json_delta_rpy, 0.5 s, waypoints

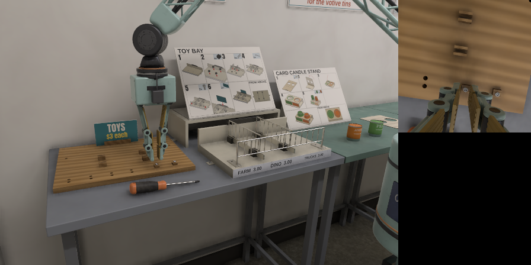R 760 -434 68, 1 0 -100, -100 6 -1, 15. Base. Camera 1006 392 411, -41 -86 -31, -90 43 0

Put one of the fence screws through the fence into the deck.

{"arm": {"position": {"x": -1.3, "y": -0.1, "z": -20.5}, "rotation": {"roll": 0.0, "pitch": 0.0, "yaw": -0.5}}, "base": {"forward": -0.1, "left": 0.0, "turn_left": 0.0}}
